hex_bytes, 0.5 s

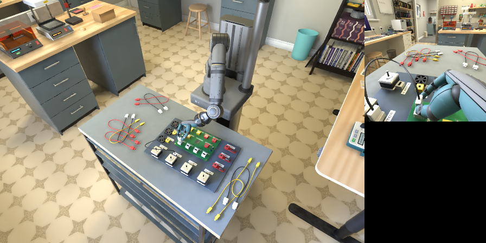R -51 844 678, -43 71 -55, -75 6 66, 5, tips 8 28 104, 13 53 105, 5 38 52. Base. Camera 1758, -4 73 68, 100 5 0

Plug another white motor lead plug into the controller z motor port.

8417FE7BD800800800FFF8008008008007F47F68007F381A800800800
